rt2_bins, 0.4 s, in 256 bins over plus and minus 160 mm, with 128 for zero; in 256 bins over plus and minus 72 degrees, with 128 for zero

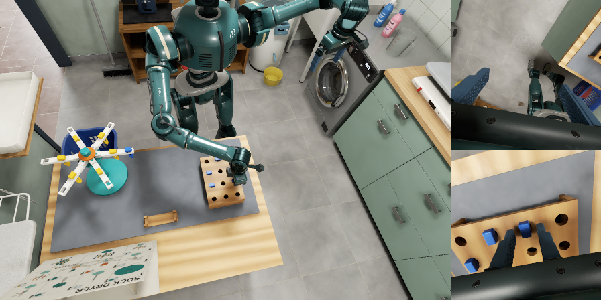R 557 -134 96, -1 1 -100, 95 -30 -1, 34. L 415 301 463, 0 0 -100, 0 -100 0, 110. Base. Camera 847 -429 1070, -39 29 -87, 49 87 7

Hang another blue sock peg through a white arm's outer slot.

0 127 128 119 128 128 128 177 128 128 128 128 128 128 0 128 128 128
